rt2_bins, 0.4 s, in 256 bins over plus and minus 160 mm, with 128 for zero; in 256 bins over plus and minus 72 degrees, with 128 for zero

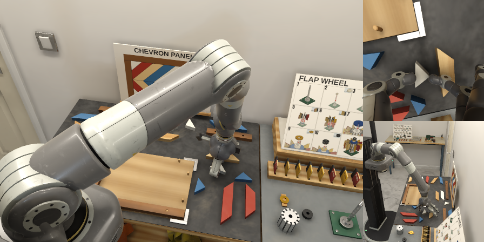R 623 -205 868, 7 0 -100, 100 -4 7, 27, tips 0 -28 158, 30 121 160, 0 22 160, -30 121 160. Base. Camera -117 -325 1794, 68 26 -69, 38 -92 3

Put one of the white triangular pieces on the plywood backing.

0 128 128 140 128 128 128 236 128 130 128 128 122 133 128 127 129 128 124 130 128 128 128
